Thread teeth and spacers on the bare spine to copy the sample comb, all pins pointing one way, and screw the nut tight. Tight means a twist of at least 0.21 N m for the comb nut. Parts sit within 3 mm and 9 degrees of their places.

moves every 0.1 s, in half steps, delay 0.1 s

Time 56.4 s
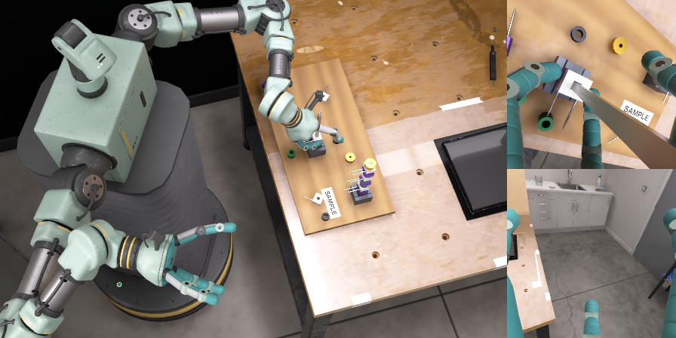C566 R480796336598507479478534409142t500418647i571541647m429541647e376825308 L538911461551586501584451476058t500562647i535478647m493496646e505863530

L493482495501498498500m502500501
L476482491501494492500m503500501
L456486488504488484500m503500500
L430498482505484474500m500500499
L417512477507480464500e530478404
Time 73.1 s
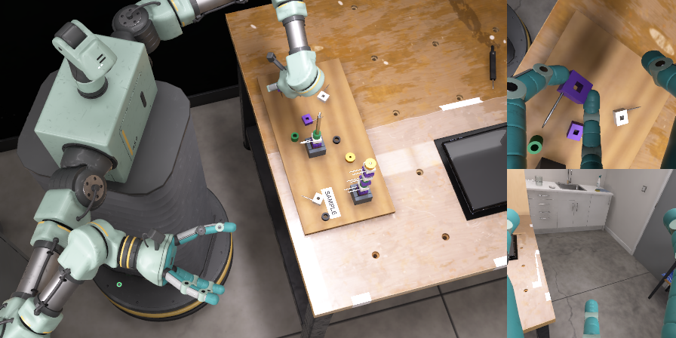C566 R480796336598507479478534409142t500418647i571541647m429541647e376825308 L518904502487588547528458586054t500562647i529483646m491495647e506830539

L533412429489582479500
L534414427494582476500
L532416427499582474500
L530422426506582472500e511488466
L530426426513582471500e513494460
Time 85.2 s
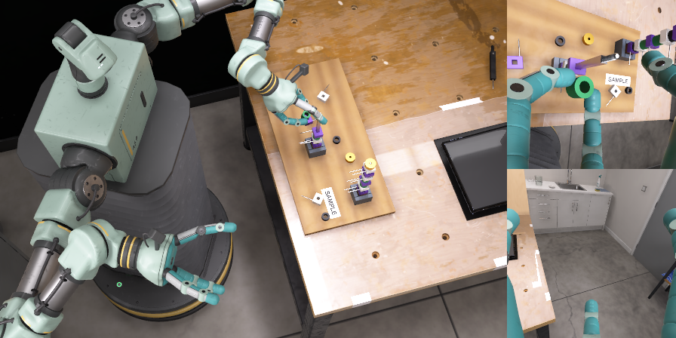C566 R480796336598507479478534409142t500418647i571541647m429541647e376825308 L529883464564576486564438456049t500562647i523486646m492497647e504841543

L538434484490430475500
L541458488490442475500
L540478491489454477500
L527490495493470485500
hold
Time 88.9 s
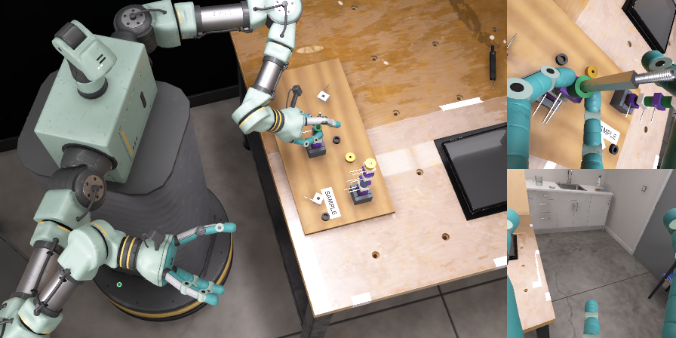C566 R480796336598507479478535409142t500418647i571541647m429541647e375825308 L538899461576563514565425490050t500562647i525486646m492497647e512842517

Li512493499m501499500
Li506497500m499501500
L497498503i503499500m498503500
Li499501501m497503500
Lm499501500
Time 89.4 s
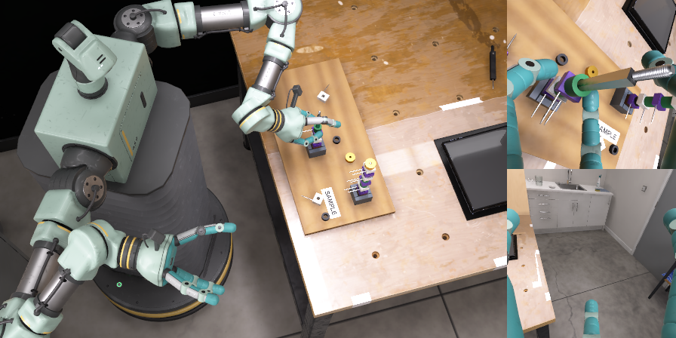C566 R480796336598507479478535409142t500418647i571541647m429541647e375825308 L538899462576563514565425490061t500562647i540478646m493496647e512842518

hold
Li499500500m501499500
hold
Lm501499500
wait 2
L498490499
L495480496499498502500
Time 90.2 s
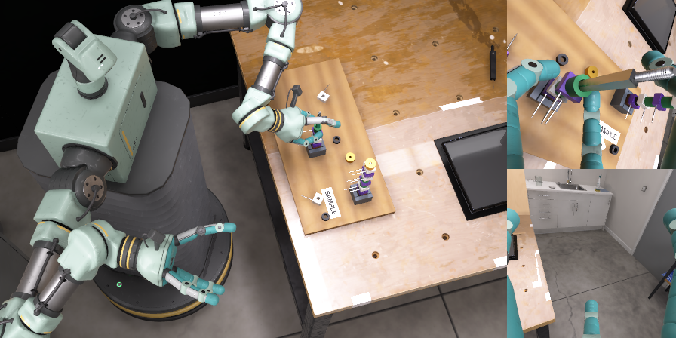C566 R480796336598507479478535409142t500418647i571541647m429541647e375825308 L538899462576563514565425490060t500562647i538478646m493496647e512842518

L484460496492496510500
L473444505486490520500
L466440534477482534500
L467452565471476543500i501500500
L486488593467470547500
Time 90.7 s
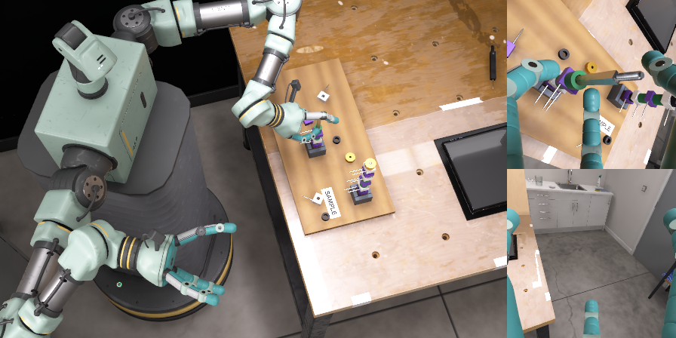C566 R480796336598507479478535409142t500418647i571541647m429541647e375825308 L535893462570570514571430497060t500562647i538478646m493496647e512835520

L510530610466464549500i501499500
L535564616472462547500
L551584613476460547500
L559592605479462544500
L562596602483462540500
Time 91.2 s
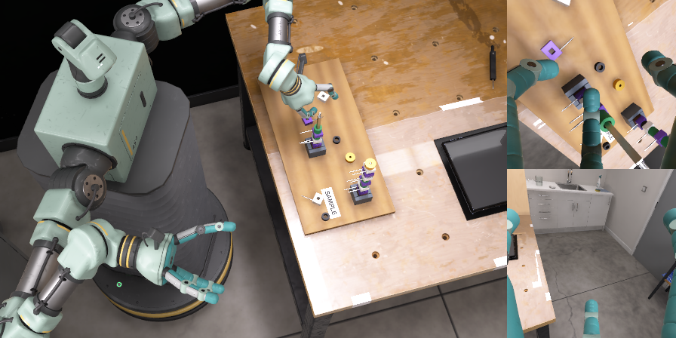C566 R480796336598507479478534409142t500418647i571541647m429541647e375825308 L536898481541591510587458527060t500562647i539478646m493496647e503839545

L560596597488464538500
L557592594490466537500
L548580582492470531500
L537564565495476526500
L522540543
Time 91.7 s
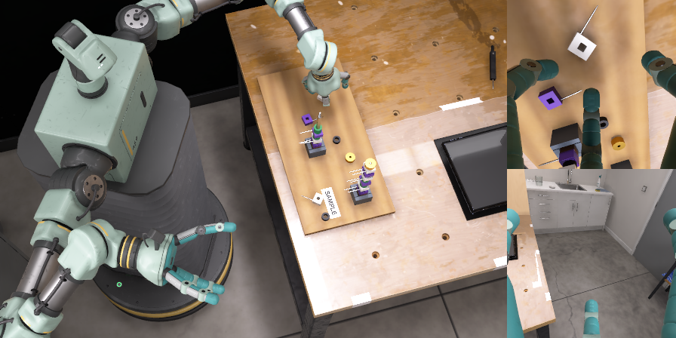C566 R480796336598507479478534409142t500418647i571541647m429541647e376825308 L547917500512599508585485551061t500562647i539478646m493496647e498849551

L511520521
hold
hold
hold
hold
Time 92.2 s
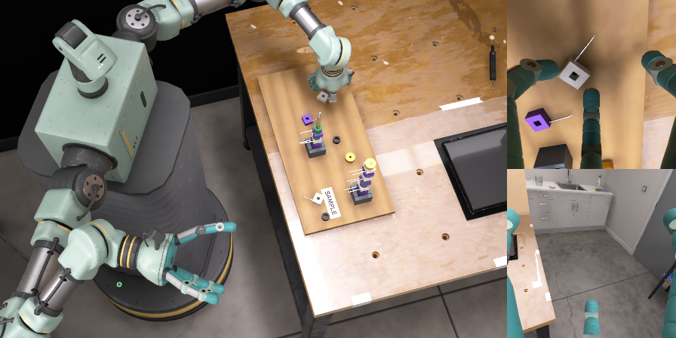C566 R480796336598507479478534409142t500418647i571541647m429541647e375825308 L549923505505600507582492556061t500562647i539478646m493496647e498852551

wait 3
L498496499
hold
hold
L498506499
L498516499
L497524501
L497524501
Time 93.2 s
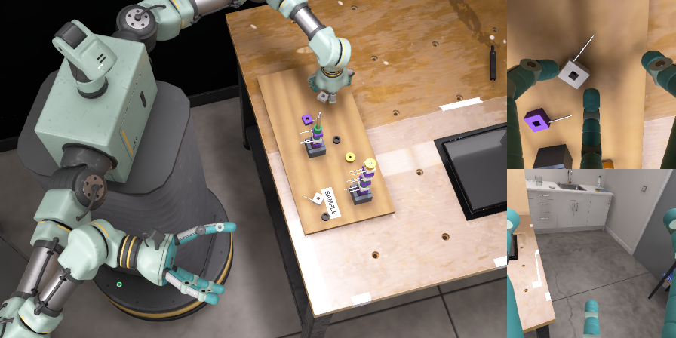C566 R480796336598507479478534409142t500418647i571541647m429541647e375825308 L550924504505600507582491556061t500562647i539478646m493496647e498852550

L497520501
L497514501
hold
L497502501
hold
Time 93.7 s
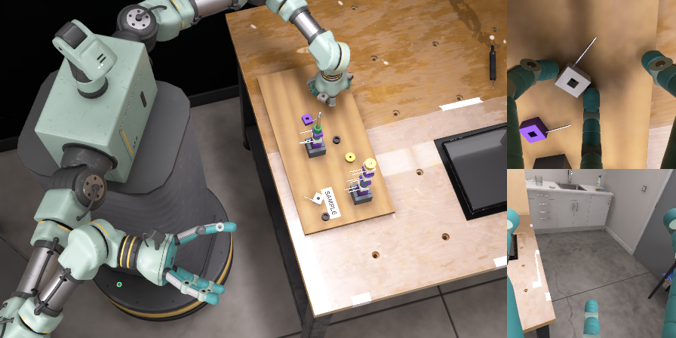C566 R480796336598507479478534409142t500418647i571541647m429541647e375825308 L550928504505600507582492556061t500562647i539478646m493496647e498854550

hold
hold
Li491505500
hold
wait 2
Li495503500
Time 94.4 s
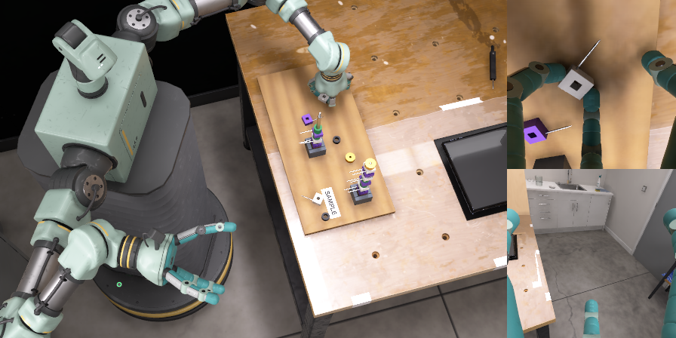C566 R480796336598507479478534409142t500418647i571541647m429541647e375825308 L549928504505600507582492556055t500562647i532481646m492496647e498854550

Li493504500m502500499
Li492505500
Li491505499m504499498
Lm506498497
Li492503497m508498497
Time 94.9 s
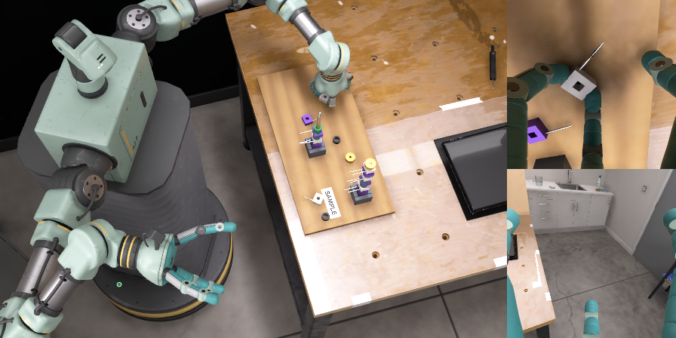C566 R480796336598507479478534409142t500418647i571541647m429541647e375825308 L549928504505600507582492556054t500562647i529484648m491497647e498854550

hold
hold
L497490501
L498482499497496501500
L498464495496480500500
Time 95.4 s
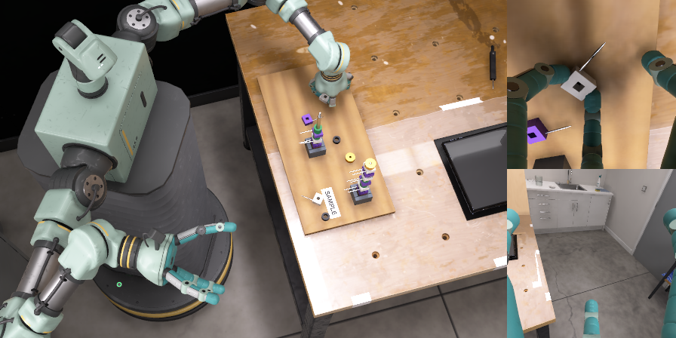C566 R480796336598507479478534409142t500418647i571541647m429541647e375825308 L549928504505600507582492556054t500562647i529484647m491496647e498854550

L498446489494456500500
L495422479494428500500
L494402470491404501500
L491386462490386503500
L486378458490374503500
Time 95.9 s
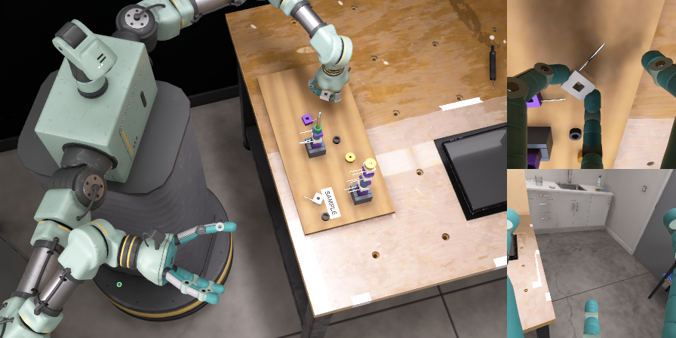C566 R480796336598507479478534409142t500418647i571541647m429541647e375825308 L549917502504600505561494579054t500562647i529484647m491496647e499848550

L480376452492368505500
L474376450493364506500
L472378444495364509500
L469380439496364509500
L466388432498364510500
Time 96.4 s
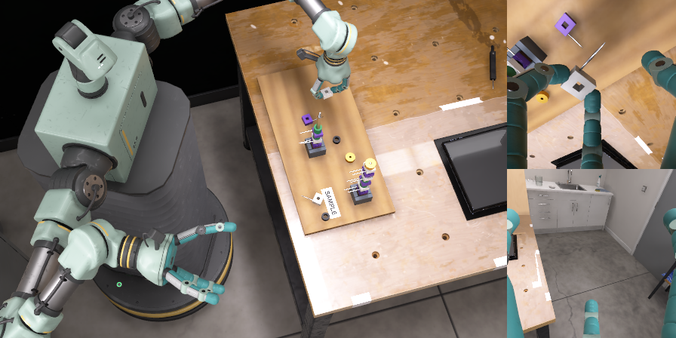C566 R480796336598507479478534409142t500418647i571541647m429541647e375825308 L546894492499600500479500598054t500562647i529484647m491496647e502831547

L464396425500364511500
L461416415503368510500
L462436409505374510500
L464460414505392510500
L471478425505412508500
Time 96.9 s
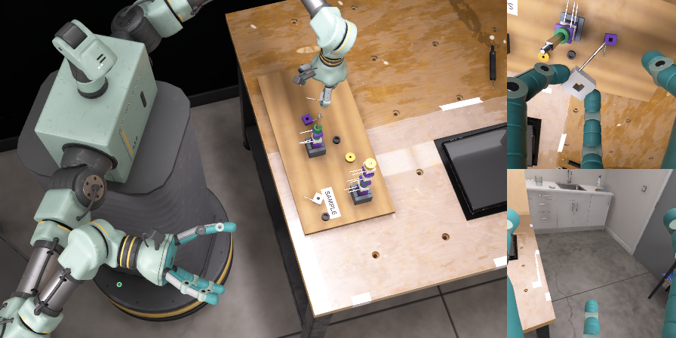C566 R480796336598507479478534409142t500418647i571541647m429541647e375825308 L539876476494600497411496544054t500562647i529484647m491496647e503812537

L480490452502442505500
hold
hold
hold
hold
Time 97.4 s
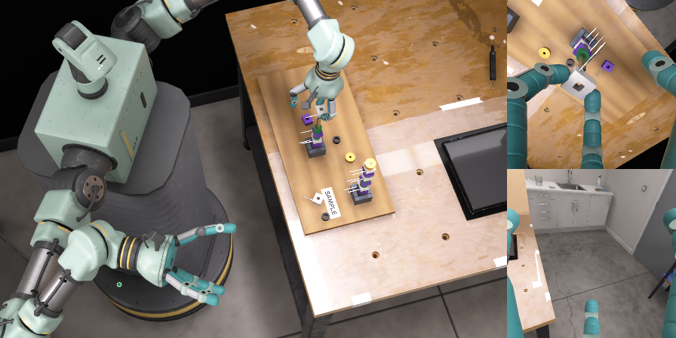C566 R480796336598507479478535409142t500418647i571541647m429541647e375825308 L535873466492600496400492506054t500562647i529484647m491496647e503805529

hold
L497502501501502503500
L496506500503502503500
L496514500
L497520503
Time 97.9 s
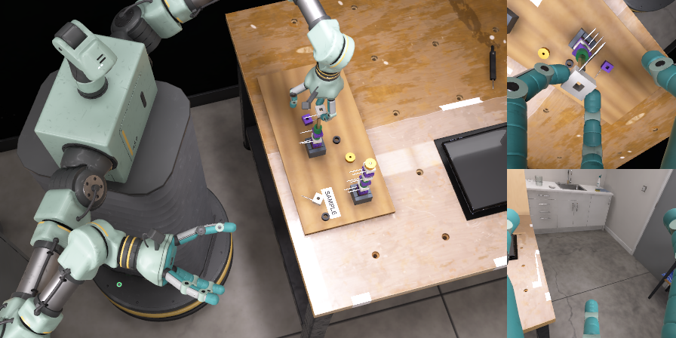C566 R480796336598507479478534409142t500418647i571541647m429541647e375825308 L535873466491600496401491506054t500562647i529484647m491496647e504805528

L499524504
L499526504
L497530503i500499500m502499500
L499534504i500498500m503498501
L499544504m503497501
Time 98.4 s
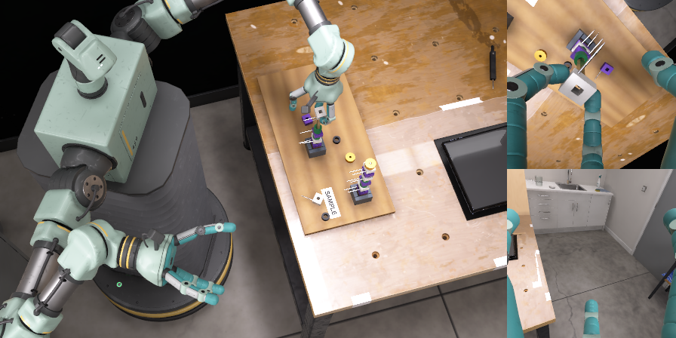C566 R479796336598507479478535409142t500418647i571541647m429541647e375825308 L535878466490600497401491506053t500562647i530483647m492497646e505808528

L499554504i501499500m501500500
L497560503i501500500m499501500
L497560503i500501500
L497548503
L497536501m499500500
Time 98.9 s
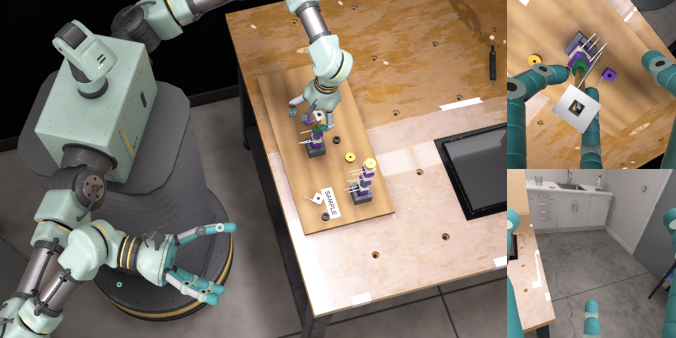C566 R480796336598507479478534409142t500418647i571541647m429541647e375825308 L535888466490599497401490506053t500562647i529482647m494496647e507814528

L499524502
L497518501
hold
hold
L499500504
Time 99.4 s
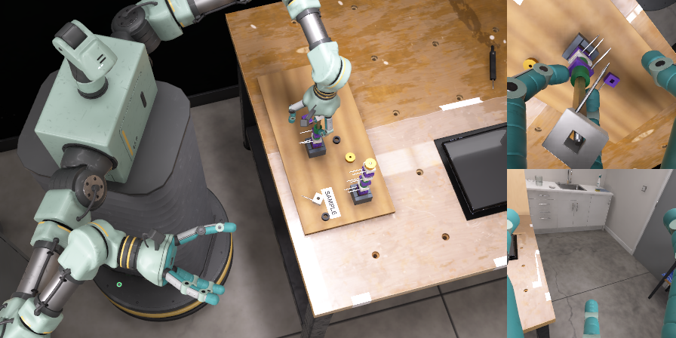C566 R480796336598507479478534409142t500418647i571541647m429541647e375825308 L535894466490599497401490506053t500562647i529483647m493496647e508817528

hold
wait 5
L497498503i514492500
hold
Li513493500
L499498504
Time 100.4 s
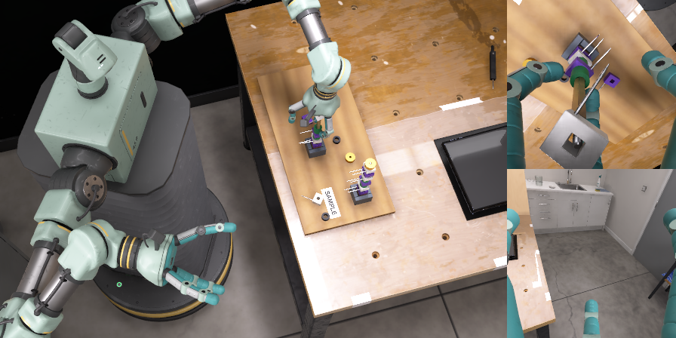C566 R480796336598507479478535409142t500418647i571541647m429541647e375825308 L535894466490599497401490506060t500562647i537478647m493496647e508817528

hold
hold
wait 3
L494490504
L491480507503500499500
L489466511510498495500
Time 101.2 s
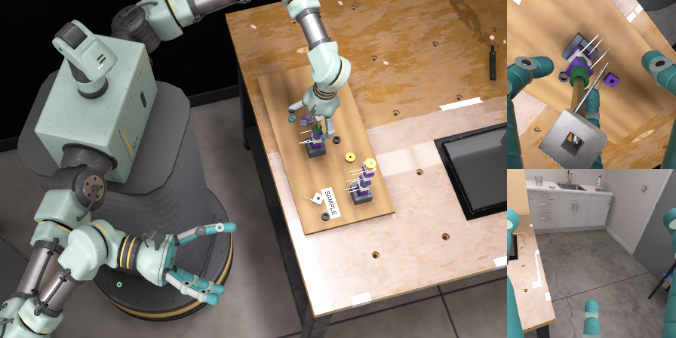C566 R480796336598507479478535409142t500418647i571541647m429541647e375825308 L535894467490599497401490506064t500562647i543475647m493496647e508817528

L491454514521496489500
L492450510532494484500
L493450508537494480500
L493454502543494478500
L494458500544494478500
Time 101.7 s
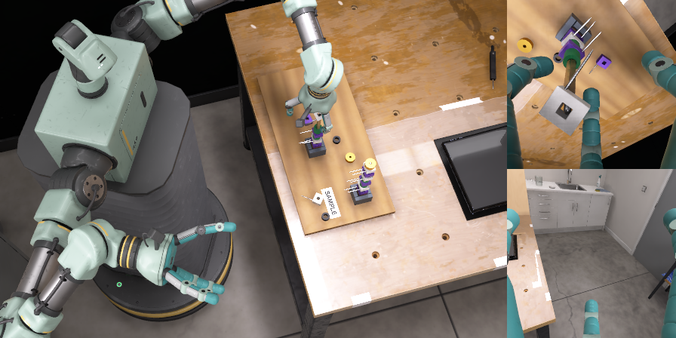C566 R480796336598507479478534409142t500418647i571541647m429541647e375825308 L534886469498599514400498502064t500562647i543475647m493496647e506808523

L495464496545492476500
L495470496545492476500e492458397
L494474493543494478500e494474402
L495478492539494481500e494484408
L495480492532496482500
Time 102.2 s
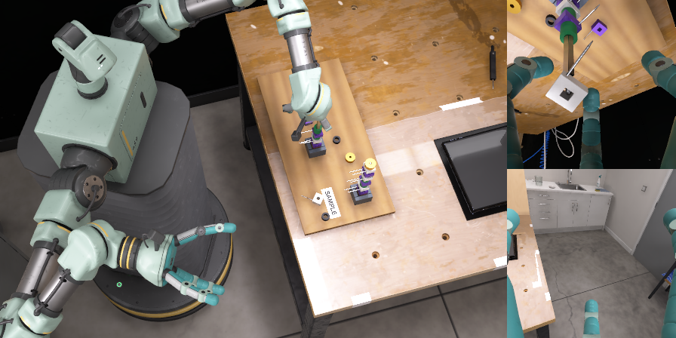C566 R480796336598507479478535409142t500418647i571541647m429541647e375825308 L533880468511590543401513500064t500562647i543475647m493496647e504797505

L495484492526496486500
L496486492516498491500
L498488495e499504474
hold
hold
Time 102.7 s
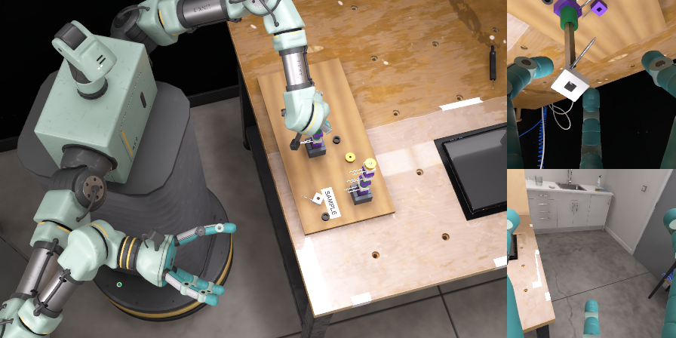C566 R480796336598507479478535409142t500418647i571541647m429541647e375824308 L533877466517582555402520500064t500562647i543475647m493496647e503795493

hold
hold
L497498501
hold
hold
hold
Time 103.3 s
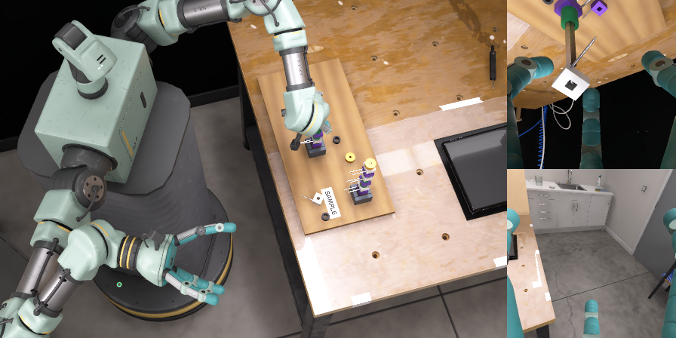C566 R480796336598507479478535409142t500418647i571541647m429541647e375824308 L533877466517582555402520500064t500562647i543475647m493496647e503795493

L500500500
L501500498
hold
hold
hold
hold
